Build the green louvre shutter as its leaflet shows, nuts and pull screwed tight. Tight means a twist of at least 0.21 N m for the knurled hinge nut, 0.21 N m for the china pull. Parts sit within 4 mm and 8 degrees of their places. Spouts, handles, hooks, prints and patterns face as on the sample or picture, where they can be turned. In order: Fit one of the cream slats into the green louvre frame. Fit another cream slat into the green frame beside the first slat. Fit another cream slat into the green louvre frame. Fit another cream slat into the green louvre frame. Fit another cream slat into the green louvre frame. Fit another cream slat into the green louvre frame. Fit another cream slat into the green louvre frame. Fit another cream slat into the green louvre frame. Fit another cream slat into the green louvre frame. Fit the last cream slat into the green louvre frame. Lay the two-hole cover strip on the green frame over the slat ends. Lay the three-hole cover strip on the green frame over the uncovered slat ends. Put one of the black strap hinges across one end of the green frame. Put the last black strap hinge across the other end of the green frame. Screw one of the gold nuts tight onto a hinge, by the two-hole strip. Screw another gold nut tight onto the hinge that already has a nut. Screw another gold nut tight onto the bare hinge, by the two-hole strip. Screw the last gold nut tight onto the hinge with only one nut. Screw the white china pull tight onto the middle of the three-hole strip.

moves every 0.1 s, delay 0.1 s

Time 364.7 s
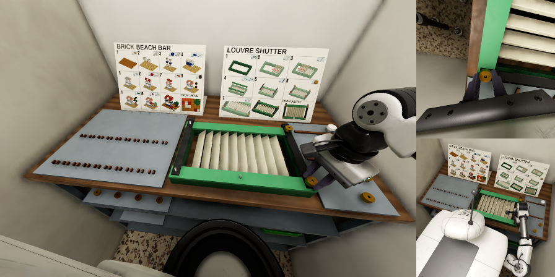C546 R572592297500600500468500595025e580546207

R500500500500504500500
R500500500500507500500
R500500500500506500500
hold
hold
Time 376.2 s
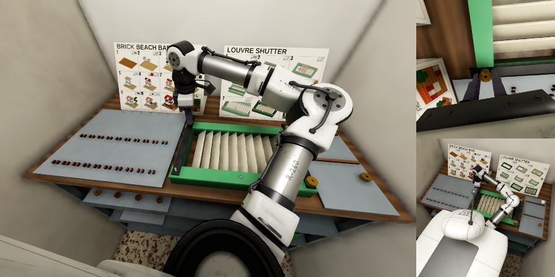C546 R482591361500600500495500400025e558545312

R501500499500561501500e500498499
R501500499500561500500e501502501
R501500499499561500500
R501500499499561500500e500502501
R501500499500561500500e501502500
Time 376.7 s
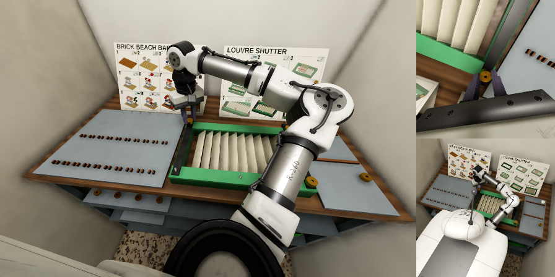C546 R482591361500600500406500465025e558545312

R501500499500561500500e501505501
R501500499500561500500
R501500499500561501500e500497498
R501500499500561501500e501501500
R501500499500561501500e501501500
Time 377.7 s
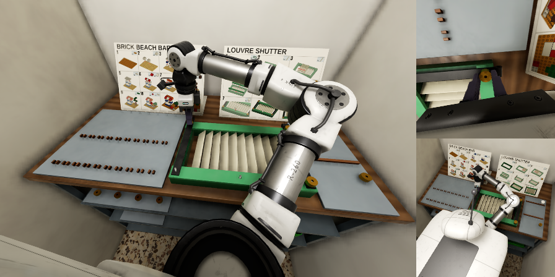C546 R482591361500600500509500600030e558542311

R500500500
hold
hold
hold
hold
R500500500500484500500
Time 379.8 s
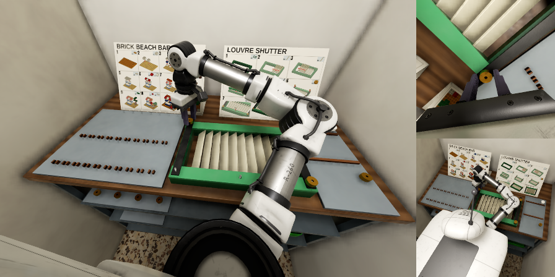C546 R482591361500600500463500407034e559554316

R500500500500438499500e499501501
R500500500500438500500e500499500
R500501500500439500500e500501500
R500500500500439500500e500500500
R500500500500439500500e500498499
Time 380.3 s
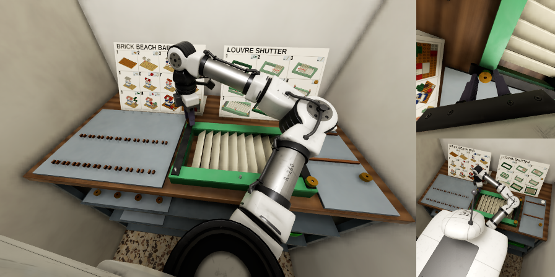C546 R482591361500600500555500417034e559553316

R500499500500439500500e500502501
R500500500500439500500e500499500
R499500500500438500500e499500501
R500500500500438500500e500503501
R500500500500440500481e500499499
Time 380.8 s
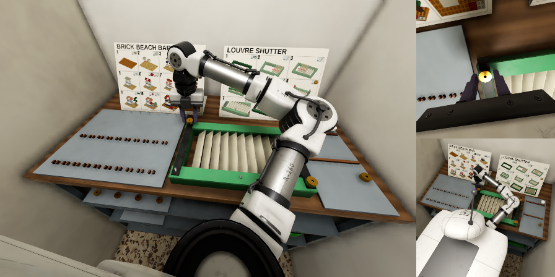C546 R482591361500600500600500509034e559554316

R500500500500446500500e500500500
R500500500500455500500
R500500500500473500500
R500501500500489500500
hold
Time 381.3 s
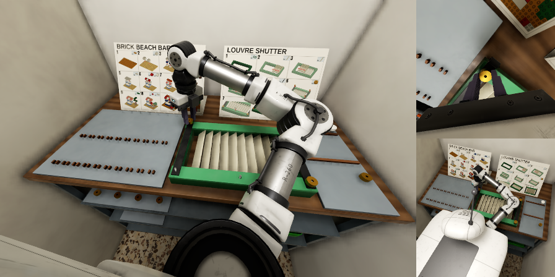C546 R482591361500600500568500574025e558556317

hold
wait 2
R500501500500517500500e500493497
R500501500500535500500
R500501500500550500500e501484493
R500501500500556500500
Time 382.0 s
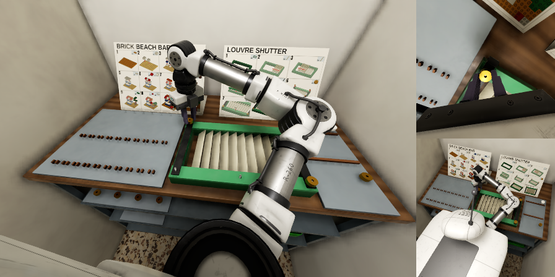C546 R482591361500600500582500557025e558554316

R500501500500560500500e500479491
R501501500500561500500
R501501500500562500500e499489495
R501501500500562500500
R501501500500561500500e500497499
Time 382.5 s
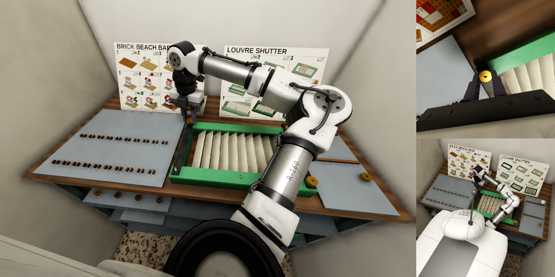C546 R482591361500600500587500450025e558545312

R501501500500561500500e500500500
R502501500500561500500e500502501
R502501500500562500500e500501500
R502501500500562500500e501501500
R502501500500562500500e501501500
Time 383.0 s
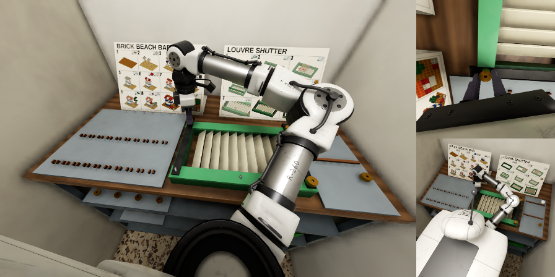C546 R482591361500600500498500400025e558545312

R502501499500561500500e501501500
R502501499499561500500e500502501
R502501499499561500500
R502501499499562500500e500500500
R502501499499562500500
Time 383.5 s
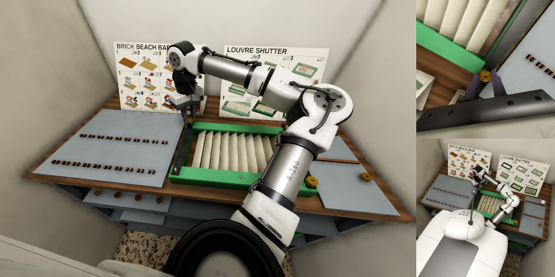C546 R482591361500600500411500453025e558544312

R501501498499561500500e501504501
R501501498500561500500
R501501498500561500500e501505502
R501501498500561500500
R501501499499561500500e501505502
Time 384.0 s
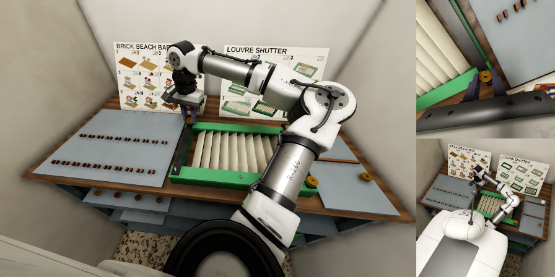C546 R482591361500600501417500555025e558544312

R500501499499562500500
R500501499500560501510e500497498
R500501499500554501509
R500501499500545500500
R500501499500527500500
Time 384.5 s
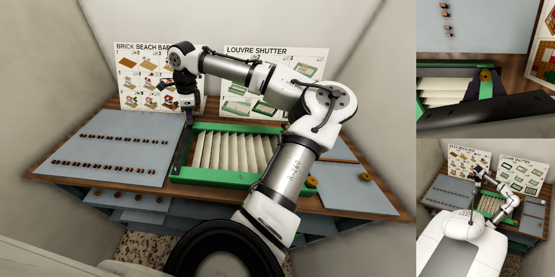C546 R482591361500600500502500600033e558542311

R500499500500511500500
hold
hold
hold
hold
hold
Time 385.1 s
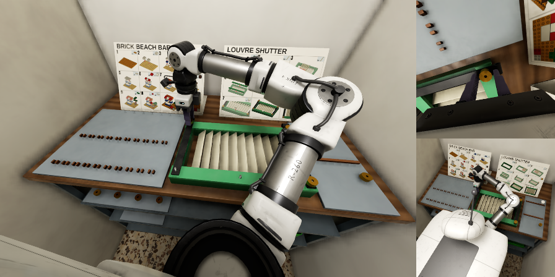C546 R482591361500600500518500598034e557541310

R500501500500483500500
R500501500500465500500
R500501500500451500500e502517508
R500500500500444499500
R500500499500440499500
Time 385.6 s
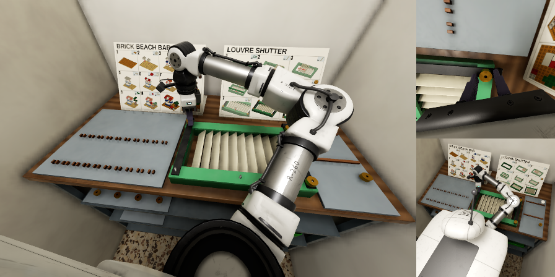C546 R482592361500600500469500595034e558546312

R500500500499439500500e500519508
R500500500499439500500
R500500500500439500500e499508504
R500501500500438500500e500501501
R501500500500438500500e500497499
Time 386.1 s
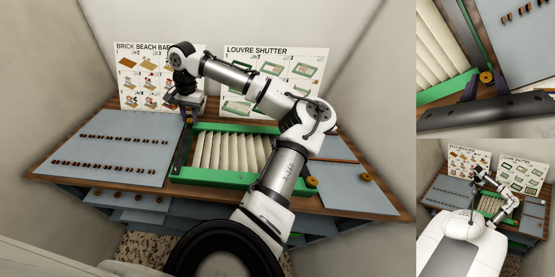C546 R482592360500600500402500519034e558554316

R500500500500439500500e500497499
R500500500500439500500e499504502
R500500500500439500500e499499500
R500500500500439500500e500500500
R500499500501439500500e500502501
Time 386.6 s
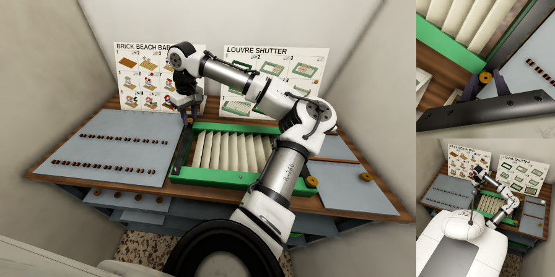C546 R482591361500600500445500417034e559553316

R499500500500438500500e500499500
R500501500500438499500e499501501
R500500500500439499500e500496498
R500500500500439500500e500500500
R500500500500439500500e501502500
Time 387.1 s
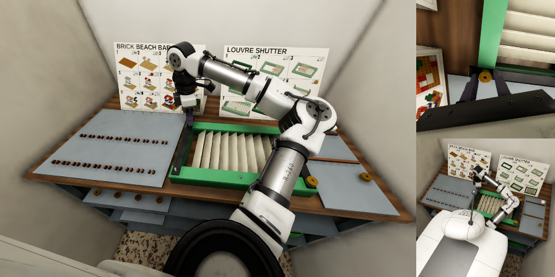C546 R482591360500600500546500411034e558553316

R500500500500439500500e501499499
R500500500500439500500e500503501
R500499500500439500500e500495498
R500500500500438500500e500501500
R501500500500438500500e500500500
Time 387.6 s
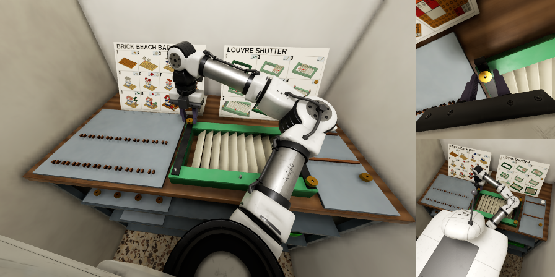C546 R482591360500600500600500498034e558553316

R500501500500440500481e500502501
R500500500500446500500e500502501
R500500500500455500500
R500500500500473500500
R500500500500489500500
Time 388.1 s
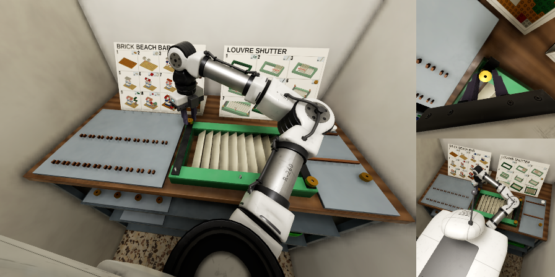C546 R482591361500600500570500571026e558555316

R500500500
hold
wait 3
R500500500500517500500e500492497
R500500500500535500500
R500500500500549500500e500484494
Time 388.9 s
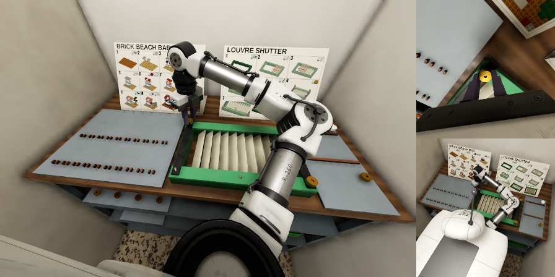C546 R482591361500600500577500563025e558554316

R500500500500556500500e500482493
R500500500500560500500e499479492
R501500501500561500500
R501500501500562500500
R501500501500562500500e499493497
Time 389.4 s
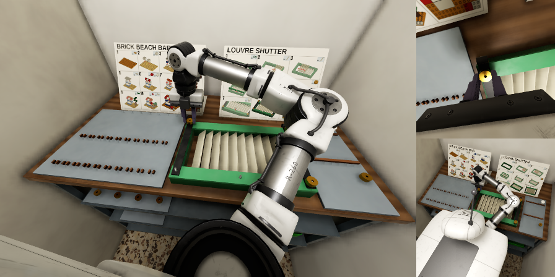C546 R482592360500600500598500480025e558547313

R501500500500562500500e500498499
R501500500500561500500e500501500
R502500500500561500500e501501500
R502500500500561500500e501501500
R502500500500562500500
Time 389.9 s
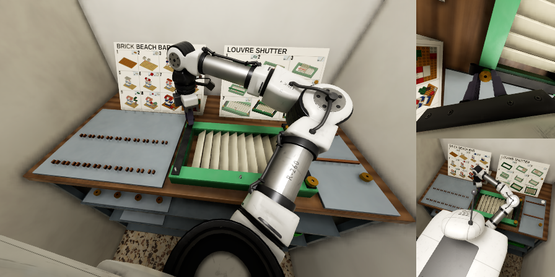C546 R482591361500600500530500405025e558545312

R502500500500562500500e500499499
R502500499500562500500
R502500499500561500500e501504501
R502499499499561500500
R502499499499561500500e500504502
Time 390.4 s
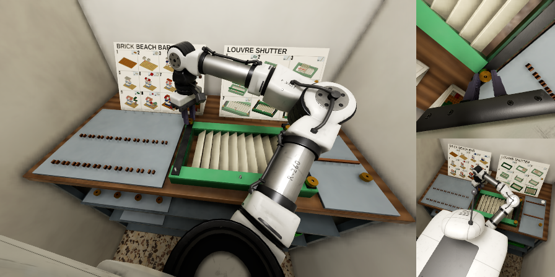C546 R482592361499600501430500428025e558544312

R501499499499562500500
R501499499499562500500e500504502
R501499499500561500500
R501499499500561500500e501503501
R501499499500561500500
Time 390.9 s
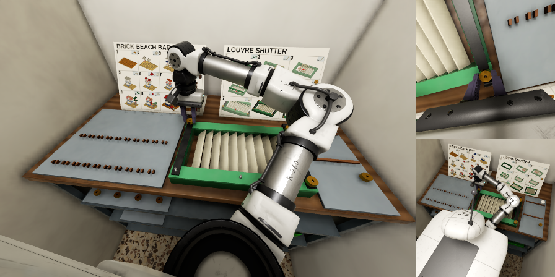C546 R482592361500600500407500536025e558545312

R500499499500561500500e501503501
R500499499500561500500
R500499499500560501510
R500499499500555501509e500497498
R500499499500545500500
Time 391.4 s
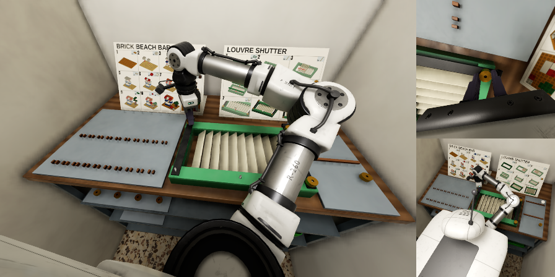C546 R482592361500600500485500599025e558543311

R500499500500527500500e500502501
R500499500500511500500
hold
hold
hold
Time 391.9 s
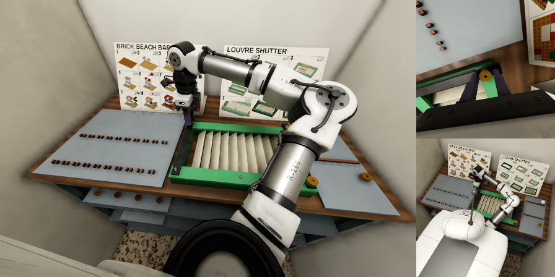C546 R482591361500600500518500598034e558543311

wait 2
R500500500500483500500
R500500500500466500500
R500501500500451500500e502517507
R500501500500444500500
R500500500500439500500
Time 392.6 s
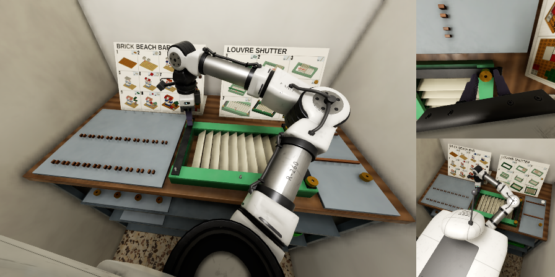C546 R482591361500600500469500595034e559550314

R500500500500438500500e500517507
R500500500500438500500e499503502
R500500500500439499500e499498500
R500500500500439499500e499498500
R499500500500439500500e500499500
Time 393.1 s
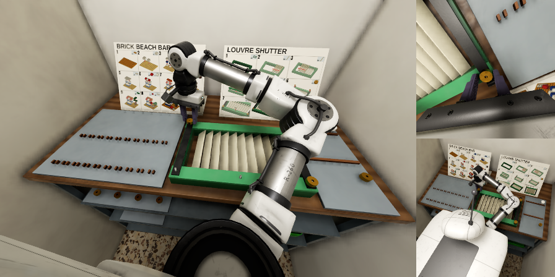C546 R482591361500600500402500518034e558553316

R500500500500439500500
R500500500500438500500e500500500
R500501500500438500500e499499500
R500499500500439500500e500495498
R500500500500439500500e500500500
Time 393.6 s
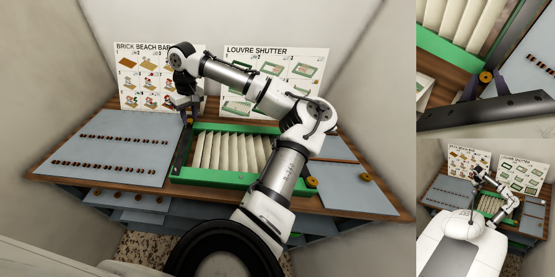C546 R482592361500600500437500423034e559554316

R500500500500439499500e499503502
R500500500500438499500e499498500
R500500500500438500500e500500500
R501500500500439500500e501497498
R500500500500439500500e500500500
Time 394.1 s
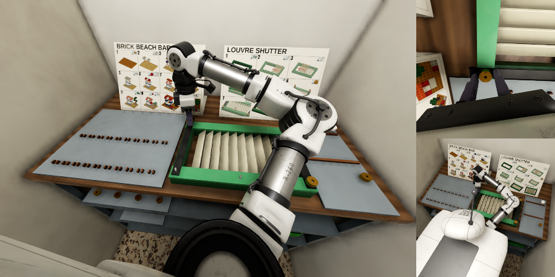C546 R482592361500600500538500407034e559554316

R500500500500439500500e500503501
R500500500500438500500e500500500
R500500500500438500500e499501501
R500499500500438500500e500495498
R500500500500439500500e500500500
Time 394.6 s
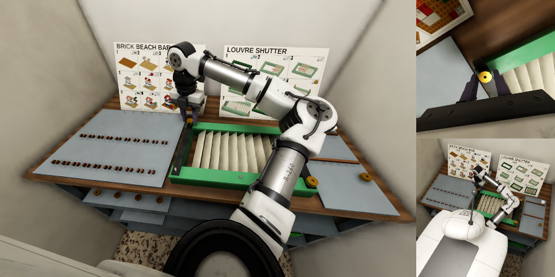C546 R482591361500600500599500489034e558554316

R501500500500440500481e500506502
R500501500500446500500
R500501500500455500500
R499500500500473500500e499506503
R500500500500489500500
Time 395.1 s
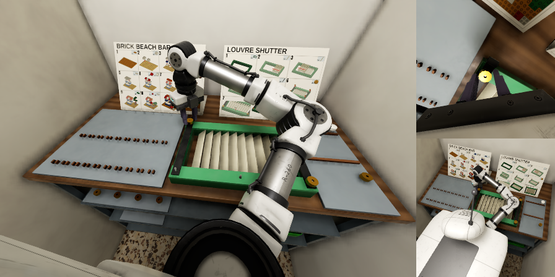C546 R482591361500600500574500568027e558558317

hold
hold
hold
hold
R500500500500517500500
R500500500500535500500e500491497
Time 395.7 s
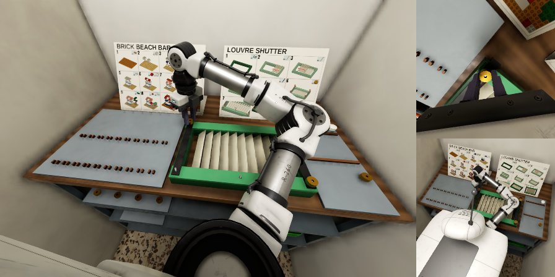C546 R482592361500600500572500570025e558558317

R500500500500549500500
R500500500500556500500e500482493
R500500500500560500500
R500500500500561500500e499479492
R501500500500561500500
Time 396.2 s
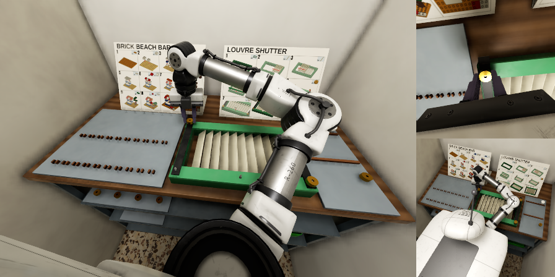C546 R482592360500600500598500481025e558549314

R501500500500562500500e498479491
R501500500500562500500e499491496
R501500500500562500500
R501500500500561500500e501503501
R501500500500561500500
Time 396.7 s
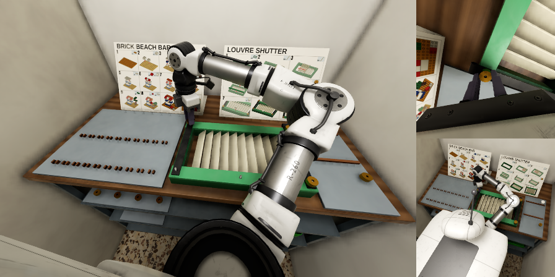C546 R482592361500600500530500405025e558544312

R501500500500561500500e501505502
R501500500500562500500
R501500499500562500500e500504502
R501500499500562500500
R501500499500561500500e500504502
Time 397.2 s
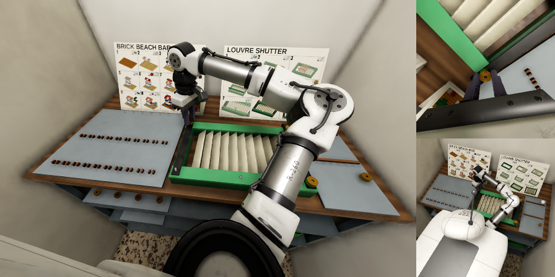C546 R482592361500600500431500428025e558545312

R501500499500561500500
R501500499499561500500e500502501
R501500499499561500500
R501500499500561501500e501503501
R501500499500562500500
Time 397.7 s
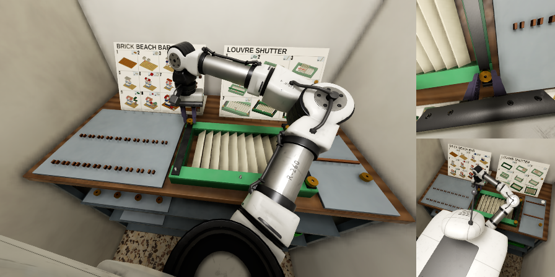C546 R482592361500600500401500515025e558544312

R500500499500562500500e501505502
R500500499500561500500
R500500499500561501500e501506502
R500500499500560501510
R500500499500554501509
